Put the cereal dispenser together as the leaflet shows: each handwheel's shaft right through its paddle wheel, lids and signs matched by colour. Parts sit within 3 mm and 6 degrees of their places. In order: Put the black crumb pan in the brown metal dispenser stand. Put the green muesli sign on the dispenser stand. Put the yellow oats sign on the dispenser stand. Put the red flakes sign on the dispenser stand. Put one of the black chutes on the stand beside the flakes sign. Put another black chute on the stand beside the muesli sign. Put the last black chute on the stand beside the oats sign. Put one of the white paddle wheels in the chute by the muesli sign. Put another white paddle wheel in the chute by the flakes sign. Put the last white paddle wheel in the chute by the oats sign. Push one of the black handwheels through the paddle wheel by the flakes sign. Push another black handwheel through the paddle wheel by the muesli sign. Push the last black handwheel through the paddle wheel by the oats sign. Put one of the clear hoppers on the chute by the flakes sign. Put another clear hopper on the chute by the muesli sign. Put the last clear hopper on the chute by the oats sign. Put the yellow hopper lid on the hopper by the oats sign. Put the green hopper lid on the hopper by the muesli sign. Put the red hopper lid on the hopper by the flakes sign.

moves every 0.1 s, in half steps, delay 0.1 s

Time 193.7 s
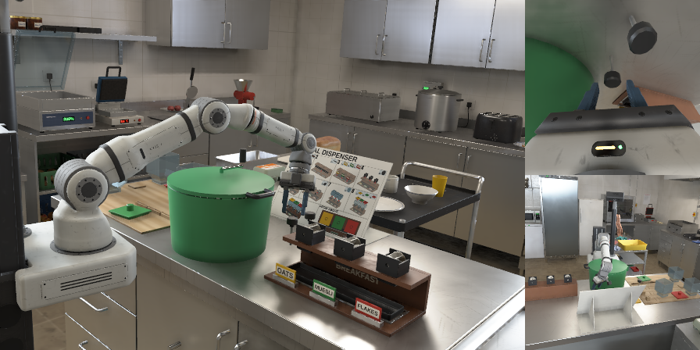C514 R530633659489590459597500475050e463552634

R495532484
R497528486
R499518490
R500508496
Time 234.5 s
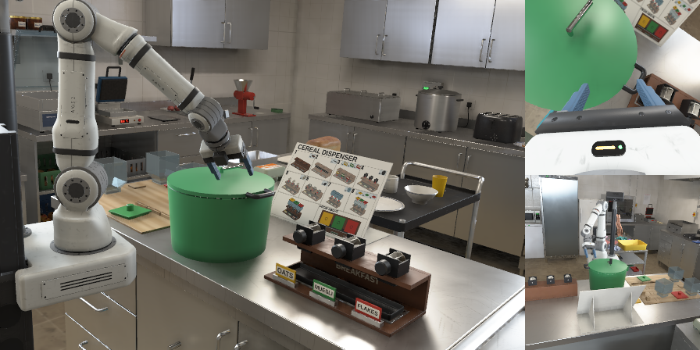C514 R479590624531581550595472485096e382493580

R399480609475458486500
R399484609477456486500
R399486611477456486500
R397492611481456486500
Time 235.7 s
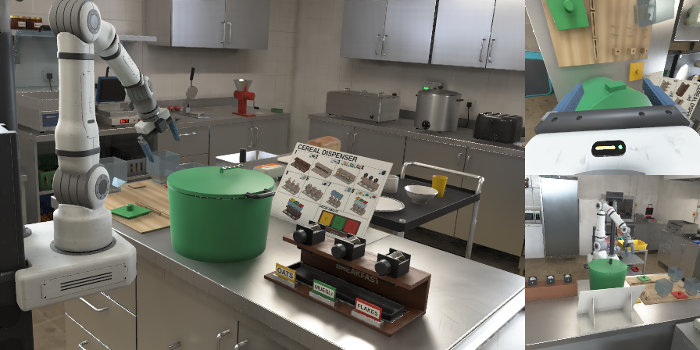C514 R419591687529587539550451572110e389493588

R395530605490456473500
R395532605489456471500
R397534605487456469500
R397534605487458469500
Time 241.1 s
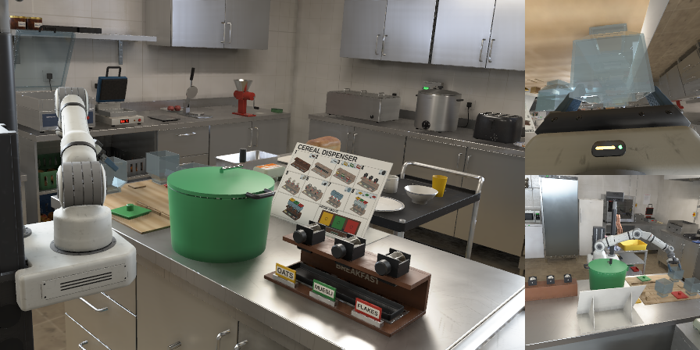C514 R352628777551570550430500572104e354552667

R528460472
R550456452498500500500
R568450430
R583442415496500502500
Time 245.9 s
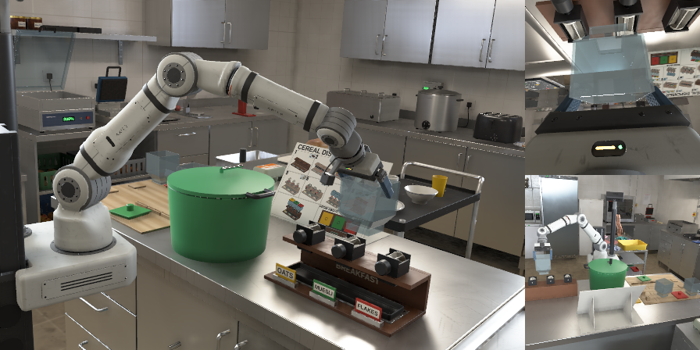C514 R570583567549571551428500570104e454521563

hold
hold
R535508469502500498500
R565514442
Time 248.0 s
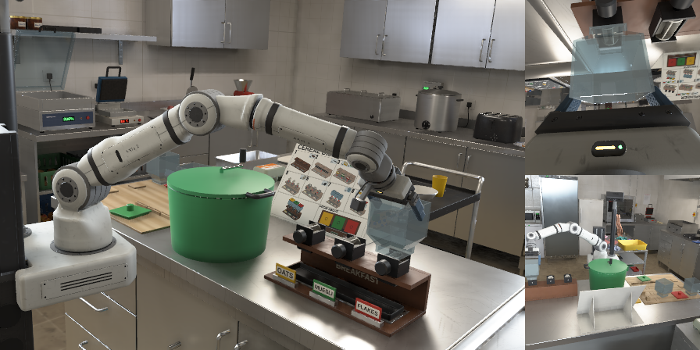C514 R584591554551569552429500570104e468540554

R502526498
R500522498
hold
hold
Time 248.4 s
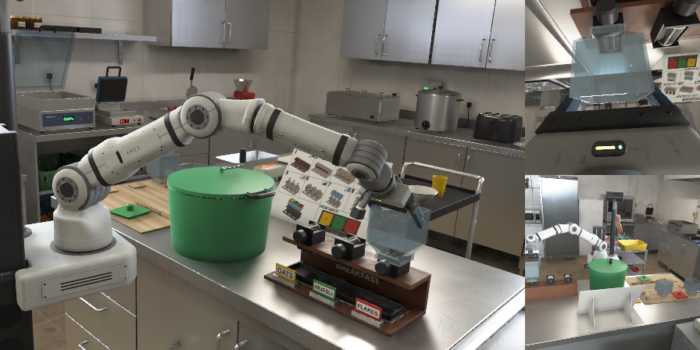C514 R585595554551569552429500570104e468541554

hold
hold
R500500500500500500514
hold
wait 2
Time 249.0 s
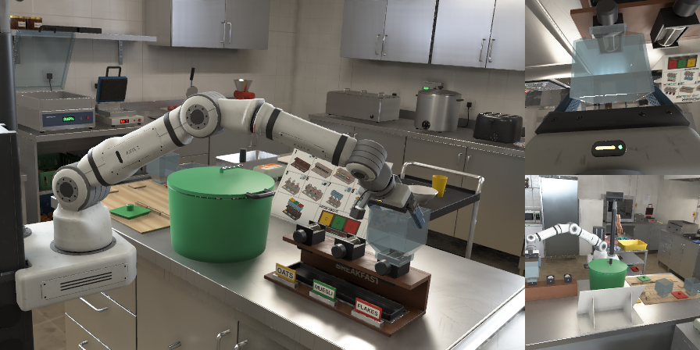C514 R585595554551569552429500570110e468541554

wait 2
R485480485
R469460470
R457444468
R452444482498500500500
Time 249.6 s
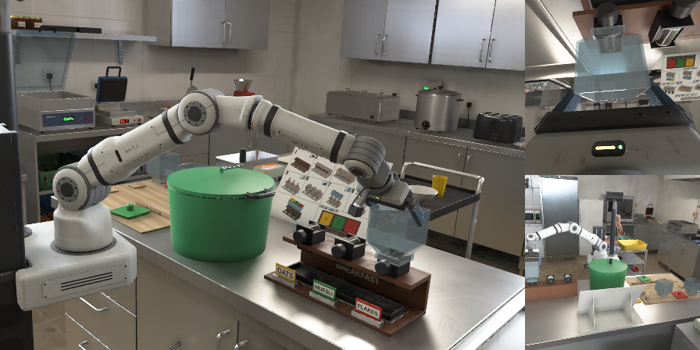C514 R581590550551569552429500570110e464536552

R450450524494498503500
R443454563492496503500
R438460602490496503500
R440468622490496503500
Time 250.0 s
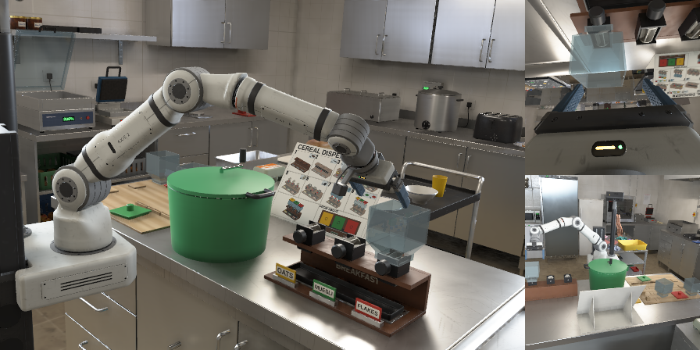C514 R570581557550571550428502569110e454521560

R441476632488496505500
R441482633488494505500
R439486632490496505500
R437490630490496505500
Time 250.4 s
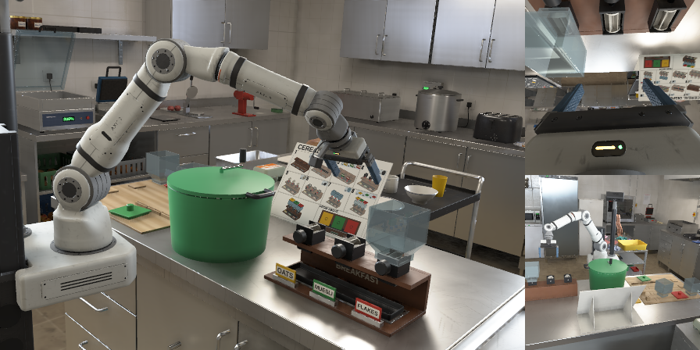C514 R559576583547576546426506567110e441509573

R437496630491496507500
R435500628491496509500
R436506624493498509500
R437508614493498507500
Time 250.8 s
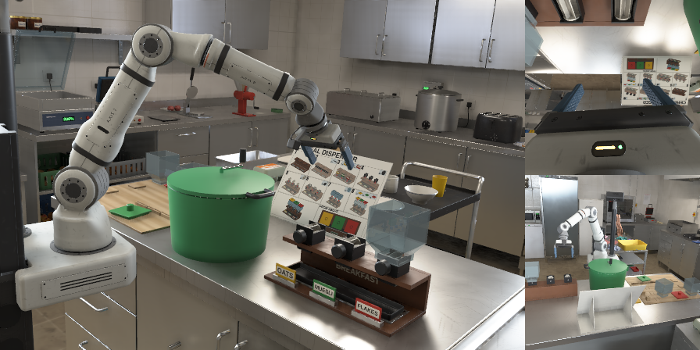C514 R546576608542581541424506565110e431503584

R448508593495498506500
R458508574497498506500
R467508559
R465508559496500504500
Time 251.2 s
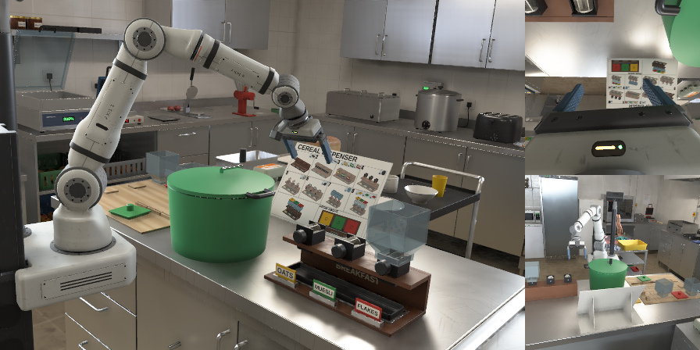C514 R536578626539584539424506564110e426501589

R452510578495498506500
R440516599495498508500
R430522616495498508500
R424524621493498507500
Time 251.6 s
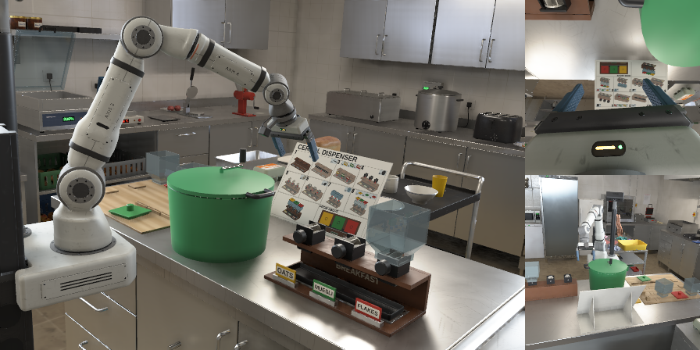C514 R526581643535587536423504564110e423500595

R420524621493496507500
R418526619495496506500
R420528617495496506500
R418528617495496506500
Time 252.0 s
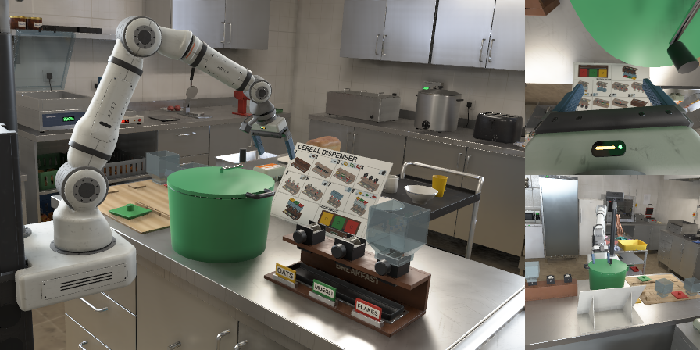C514 R510586667530590532422504562110e420501603

R416530618495496506500
R414530616494496504500
R413532614494494504500
R413532614494494504500
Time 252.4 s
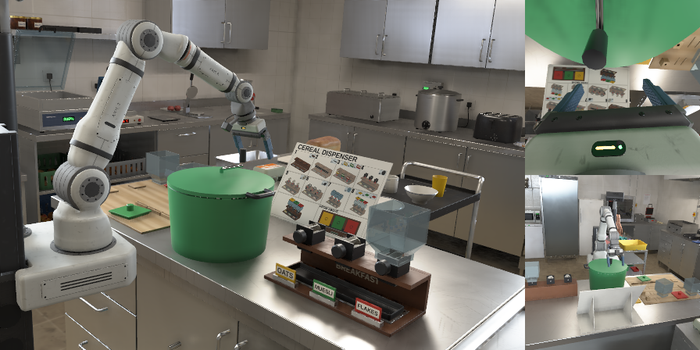C514 R494592690526592528420504560110e418504614

R413534614495494506500
R415534614495496506500
R415534614495496506500
R415534614496494504500
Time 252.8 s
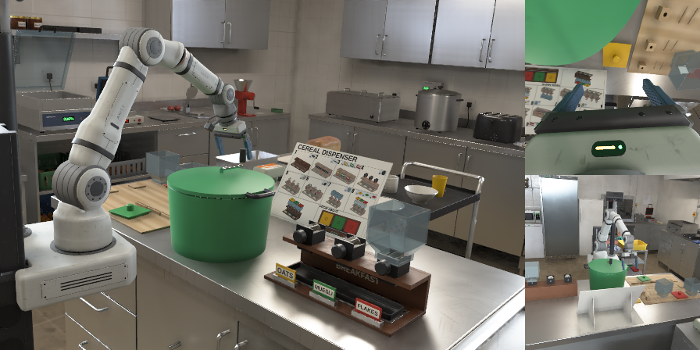C514 R477599713522594525418504557110e417510629

R415534614496494504500
R413534614497494506500
R415536614497494506500
R417536613497494506500
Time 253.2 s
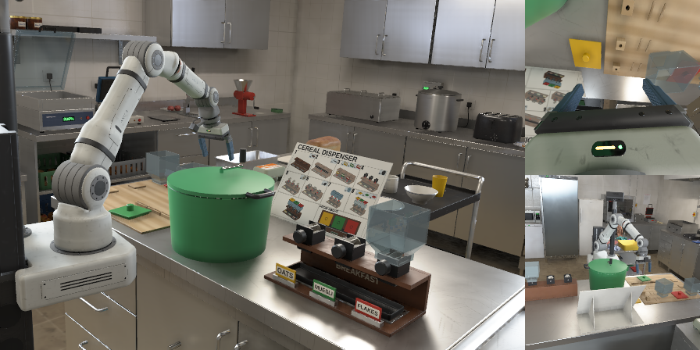C514 R460606736517596522416503554110e414520645

R419536611497496506500
R424532603497496506500
R449522567
R480508526500498502500
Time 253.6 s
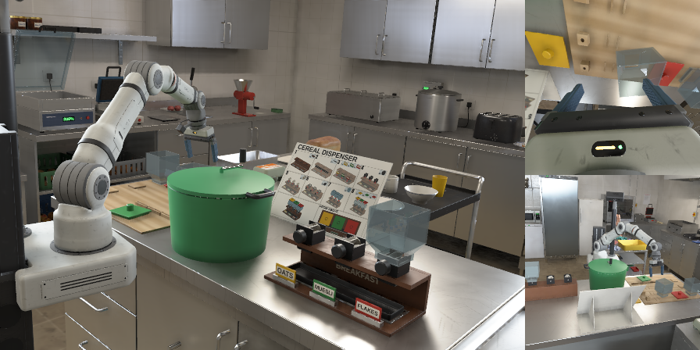C514 R445612757513597519414501551110e411535660

hold
hold
hold
hold
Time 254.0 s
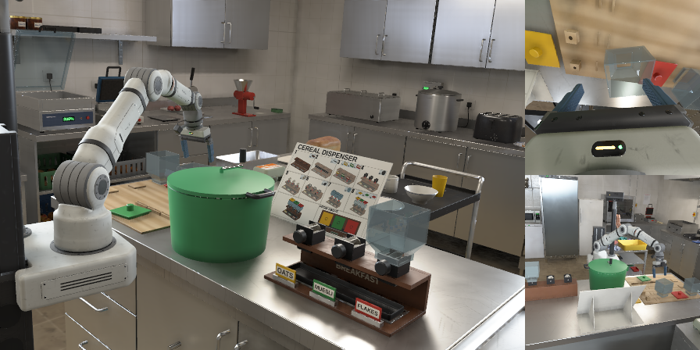C514 R443613759512597519414501551110e411535661

hold
hold
R502498500
hold
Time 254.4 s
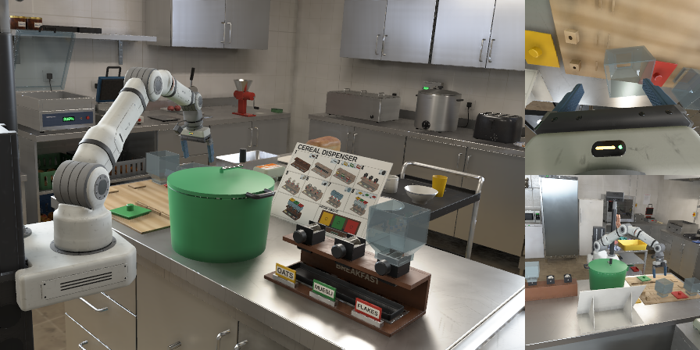C514 R444613759512597520414501551110e411535660

hold
hold
R480510526500498502500
R466520547498498502500
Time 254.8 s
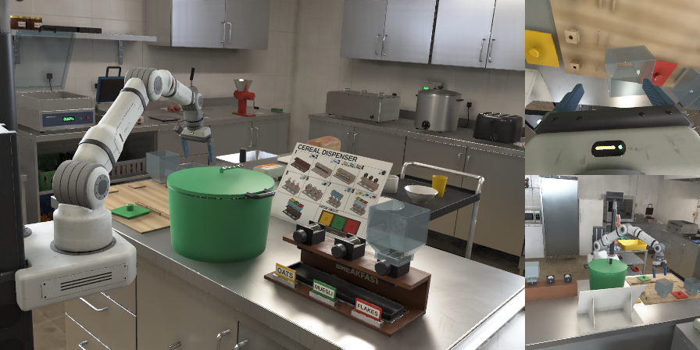C514 R443613760512597520414500551110e411537661

R466528549498498502500
R481522532
R493512511
R498508504
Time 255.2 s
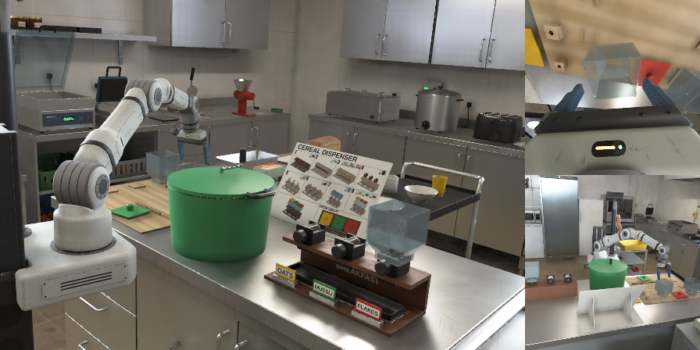C514 R438617767511598519413500550110e409545667

R498506502
hold
hold
R500498500
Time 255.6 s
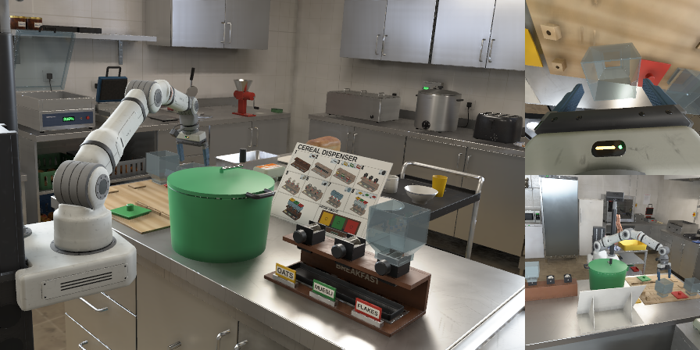C514 R438618767511598519413500550110e409545667

hold
hold
hold
R502516504
R503534508
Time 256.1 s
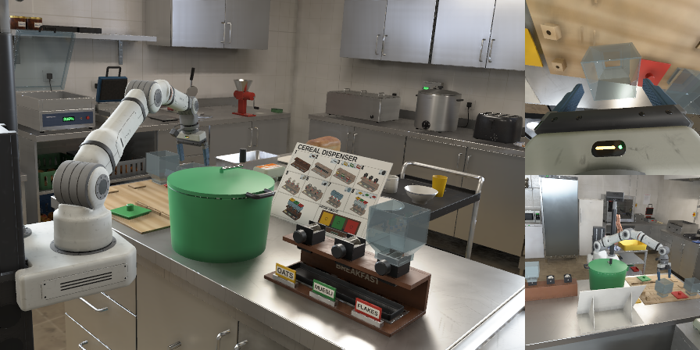C514 R438619767511598519413500550110e409546668

R505544508498500500500
R505540508
R504534506
R503530506
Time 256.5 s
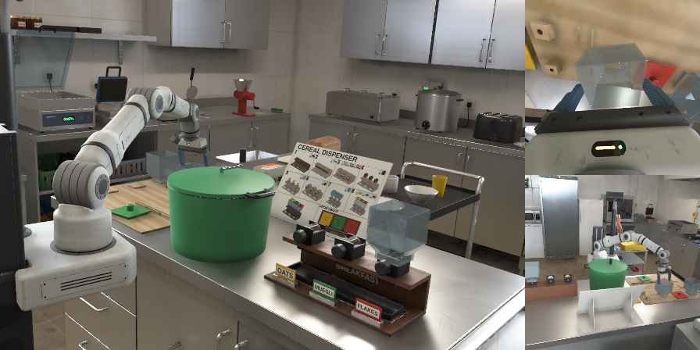C514 R439626769511598518413500550110e410550670

R500518504
hold
hold
R500498498500500500460
R500498500500500500460
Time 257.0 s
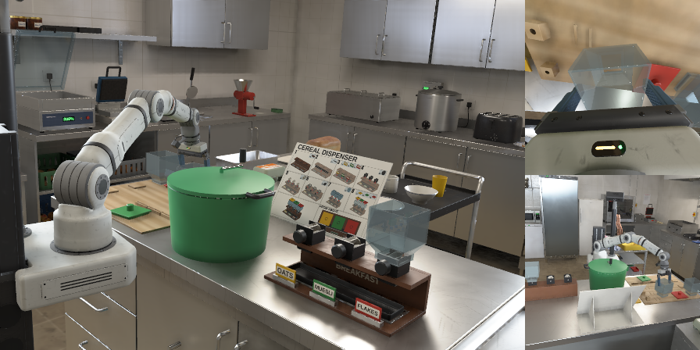C514 R439629769511598518413500550110e410553671

R500498500500500500460
R500500500
hold
hold
R500498500500500500460
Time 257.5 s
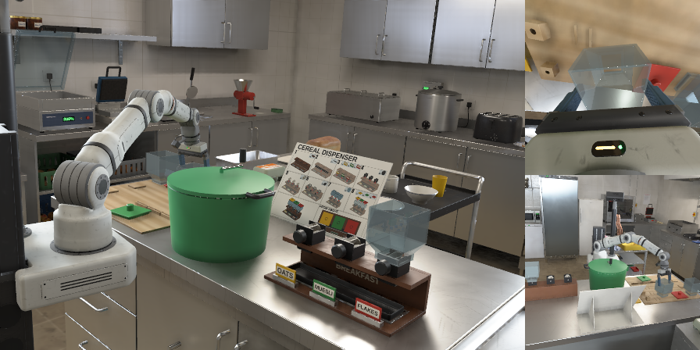C514 R439630770511598518413500550104e410553671

R500498500500500500490
R500498500500500500490
R500498498500500500490
hold
hold
